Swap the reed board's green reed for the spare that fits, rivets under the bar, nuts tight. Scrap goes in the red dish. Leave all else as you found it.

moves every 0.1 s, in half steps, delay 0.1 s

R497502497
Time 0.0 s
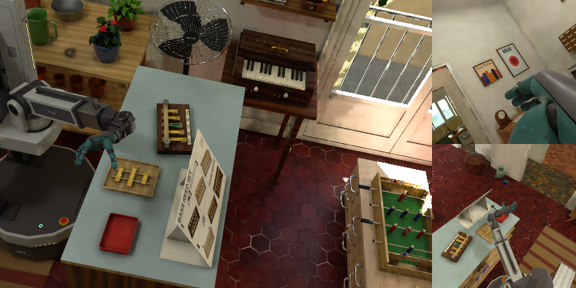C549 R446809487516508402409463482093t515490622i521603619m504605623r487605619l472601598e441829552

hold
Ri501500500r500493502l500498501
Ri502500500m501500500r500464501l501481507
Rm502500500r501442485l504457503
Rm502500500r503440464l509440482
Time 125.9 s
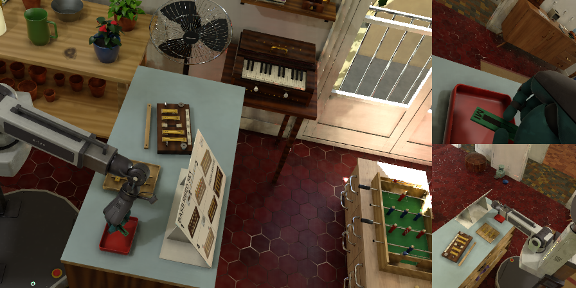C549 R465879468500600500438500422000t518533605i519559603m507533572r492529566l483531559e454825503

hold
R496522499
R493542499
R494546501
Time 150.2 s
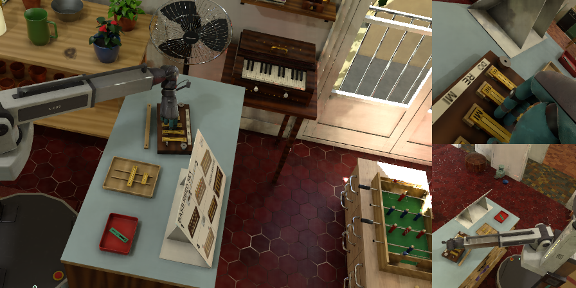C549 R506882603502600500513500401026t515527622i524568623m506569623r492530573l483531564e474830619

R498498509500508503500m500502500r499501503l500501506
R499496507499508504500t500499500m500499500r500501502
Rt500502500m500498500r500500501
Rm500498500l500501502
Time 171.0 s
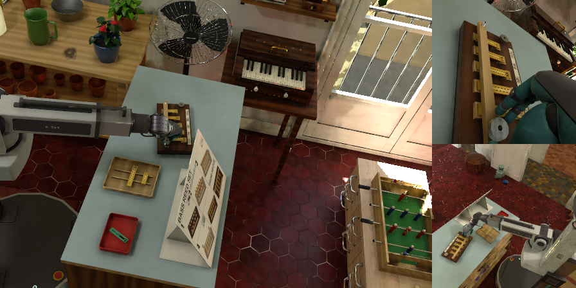C549 R502876574501600498530501595033t515523622i524572623m506571623r492532578l482533570e472823546

R499500502502400501500
R499500502500436503500
R499500502500474503500
hold
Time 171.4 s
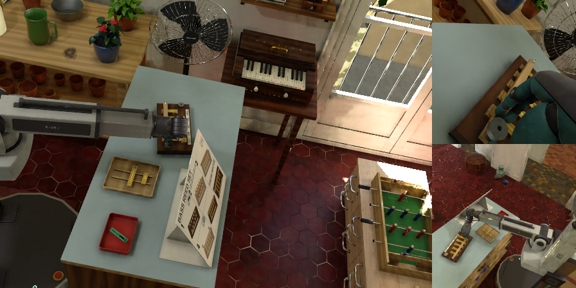C549 R502876574501600500474501597033t515523622i524572623m506571623r492532578l482533570e485823548

hold
Rt500502500i500496500m500499500
R499502502500504500500t500505500i500493500m500496500
Rt500508500i500492499m500492500
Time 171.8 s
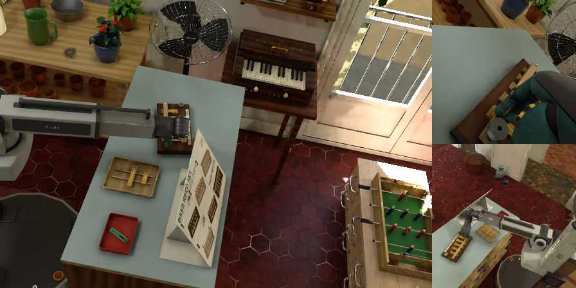C549 R502876574501600500474500597029t515525622i524568623m506570623r492532578l482533570e485823548

R497502503500504500500t500504500i500493499m500496500
R497502503500508500500t500501500i500497500m500496500
R499500502500520500500t501504499i499497500m500499500
R499500502500552500500t502511497i499495499m500496499r500499497l501499498
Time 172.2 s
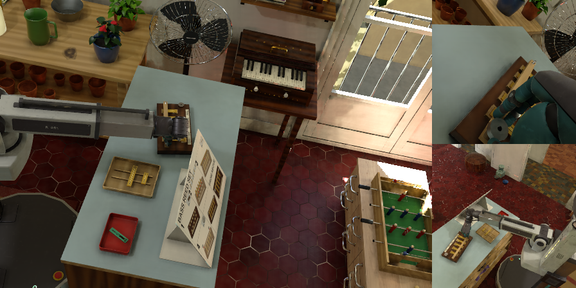C549 R502876574500600500481500598023t514528622i524566623m506565623r492532578l482533570e484823547

R497502500500584500500t502518494i498490498m500493497r500499496l502499496
R496502502500600500500t503519494m500492497r500499496
R496502502498606499500t504519494i498489498m499492497r500499496l502499496
R496502502498606499500r500499496l501499496
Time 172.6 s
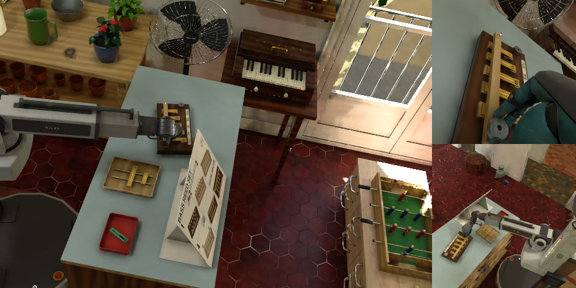C549 R502876574499600500546501589020t513530622i524565623m506564622r492530574l483531566e466823547

R496500502500606497500r500499496l501499496
R496502502500604497500i498489497r500499496l501499496
R496502505498604499500r500499496l501500496
R496500505498606499500i498488497r500499496
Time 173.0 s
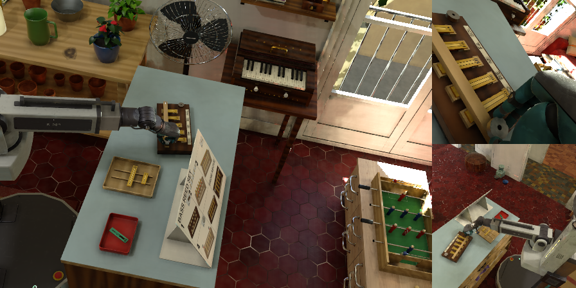C549 R502876574499600501594501533019t513530622i524565623m505564622r492529569l484530560e451823557

R496502505497606497500r500499496
R498502506497604497500r500500496l500501498
R499500504497606497500
R499500504498606499500
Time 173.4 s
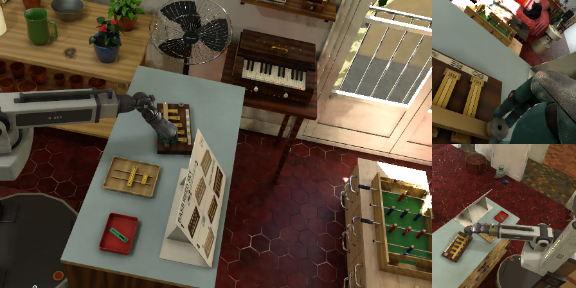C549 R501876574500600501591501459019t513530622i524565623m505564622r492529566l483531557e450823574

R499500504497606500500t506518493r499500497
R499502504497606500500
R502500504497606500500
R502500504499606502500
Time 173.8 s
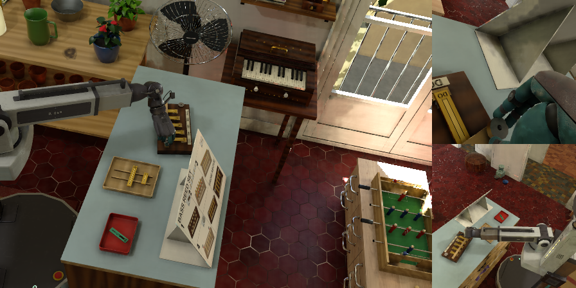C549 R501876574501600501538501407020t513530622i524565623m505563622r492529564l483531557e462824589

R500500503499600502500
R500500503497564503500
hold
R500500503499504502500
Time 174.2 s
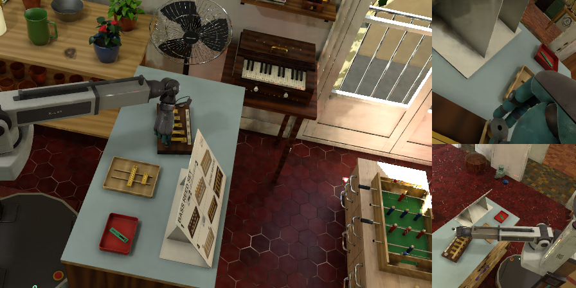C549 R501876574500600500492500400019t513530622i524565623m505564622r492529564l483531557e475824594

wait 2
Rt505514496i498491498m501495498r500500499
R500500503500498500500t502505499i499497500m500498500
R500500503500492500500t500499500i500501500m499500500r499500500l499500500
R500500503500480500500m499500500r499500500l499500500
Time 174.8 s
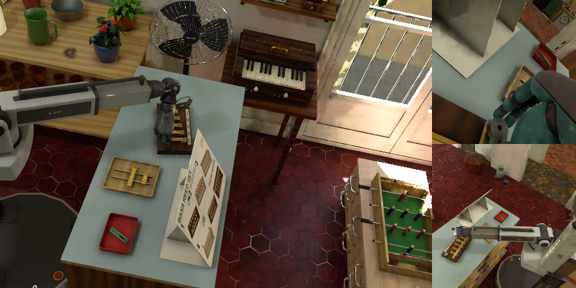C549 R501876574500600500494500400022t513529622i524566623m505565623r492529564l483531556e475824594

R499500502500448500500t500499500m500501500r500500499l501500500
R499502502500416500500i500501500r501500500l501500500
R497500500500398500500t500497500i500503500m501503500
R496500502501394498500t501495499i500505499m501506499r500500503l500500502
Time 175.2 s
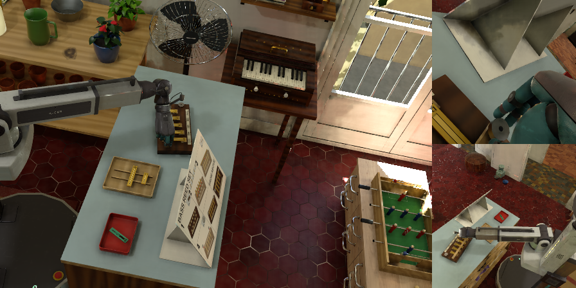C549 R502876574499600500544501410026t513527622i524568624m505567623r492529565l483531556e462823589

R496500502500394497500t502495499m501506499l500500508
R497502500500394497500t502498500m501503500r499502509l500500510
R497502500501394498500l500500505
R497500500501394498500r500501504l500500505
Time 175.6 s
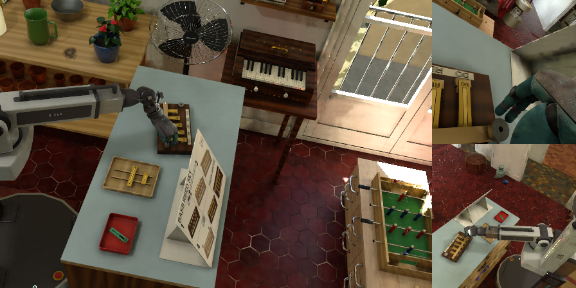C549 R502876574499600500594501466034t515523622i524571622m506572623r492530573l482531565e450823573

R497500500501394498500r500501503l500500504
R497500500501394498500r500501503
R498500499501394498500r500501503l500501502
R500500500503394500500l500501502
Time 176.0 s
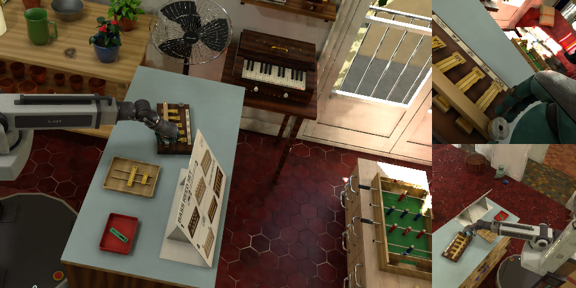C549 R502876574499600498592501540034t515523622i524572622m506572623r492531577l482531568e451823557

R500500503503394500500
R500500503503392500500l500501502
R499500502503392500500
R499500502503394503500
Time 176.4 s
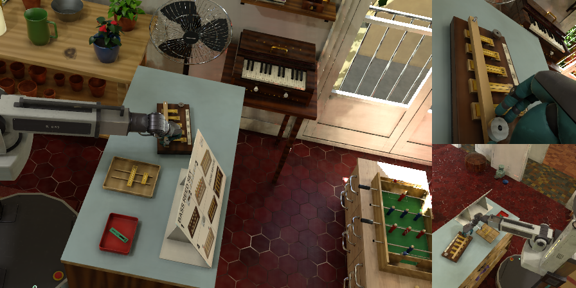C549 R502876574501600499539501592034t515523622i524572622m506572623r492531578l482532570e467823547

R499500504502394504500
R500500503500400503500
R499500502502436501500
R499500502502474501500
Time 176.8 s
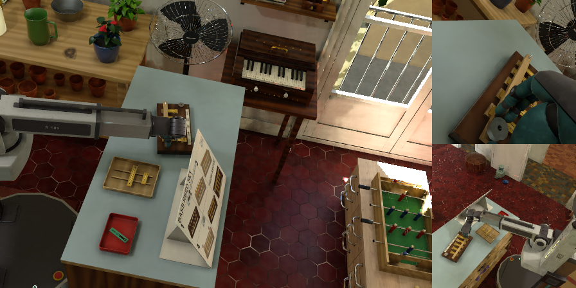C549 R502876574501600500476501597034t515523622i524572622m506572623r492531578l482532570e485823548

hold
hold
Rt500501500i499502500m500498500
R497502503499502502500t500505500i499498500m500495500
Rt500508500i500494500m500492500
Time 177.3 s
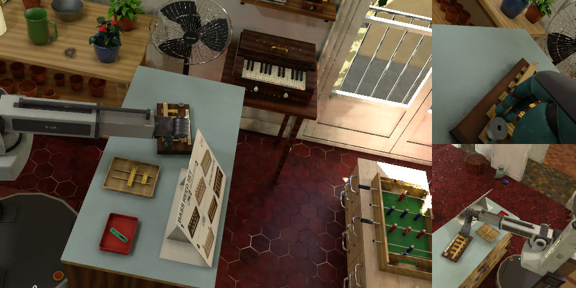C549 R502876574501600500474500596033t515524622i524572622m506571623r492531578l482532570e486823548

R499500502500504500500i500491500m500495500
R499500502500508500500t500499500i500492500m500495500
R497500500500520500500t500503499i500503500m500498499
R497502500500552500500t501510497i499501500m500495498r500499497l501500498
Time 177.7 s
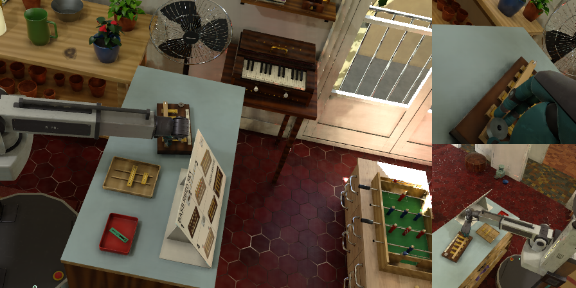C549 R502876574500600500478500598023t515527622i524565623m507565623r492531578l482532570e484823547

R497502500500584500500t501515495i499499499m499494497r500499496l502499496
R496502502498602499500t502513496i499496499r500499496
R495500503500606497500t502513496i500495499m499493497r500499496l502500496
R496500502500606497500t503515495m500492497r500499496l502500496
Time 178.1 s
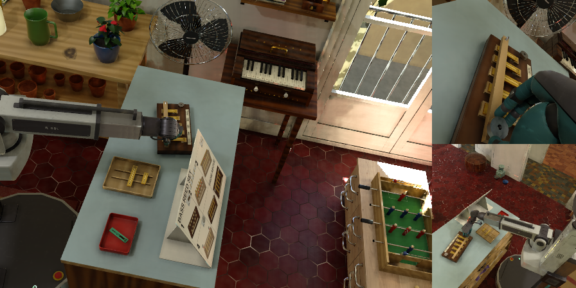C549 R502876574499600499538501593021t514530621i523567623m506565622r492530574l483531566e466823547

R497500503500606497500t503516495i499495499r500499496l501499496
R496500505498606499500t503517495i499493499m500490497r500499496l501499496
R496500505498604499500r500499496l500499496
R498500506500604497500r500499496
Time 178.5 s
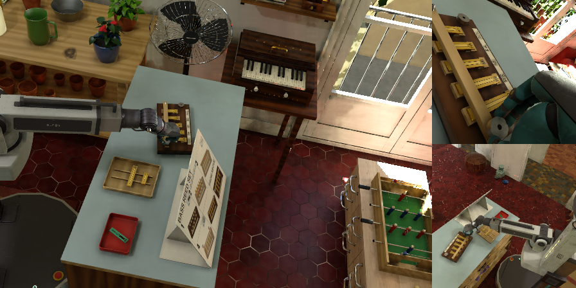C549 R502876574499600500591501541020t515530622i523567623m506565623r492529570l484530561e451823557

R498502506497606497500r500499496l500500498
R498502506497606497500
R499500504497606497500t503517494r500500497l500501499
R499500504498606499500
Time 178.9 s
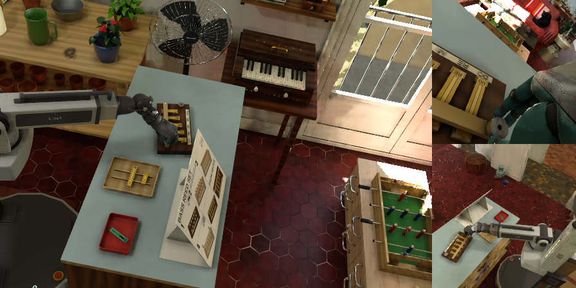C549 R501876574500600501595501468020t515530622i524566623m506564623r492528566l483530558e450823574

R499502504497606500500
R502502504497606500500r499501498
R502500504497606500500
R500500503499606502500
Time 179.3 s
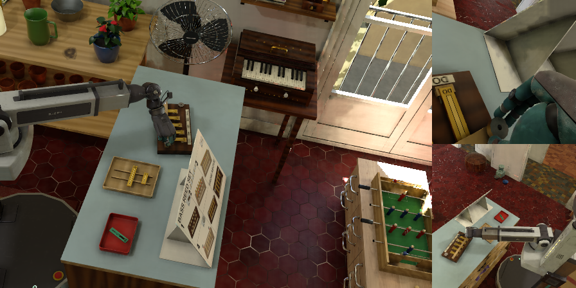C549 R501876574501600501546501411020t514530622i524566623m506564623r492529565l483531557e463824589

R500500503499600502500
R500500503499564502500
R500500503499524502500
hold
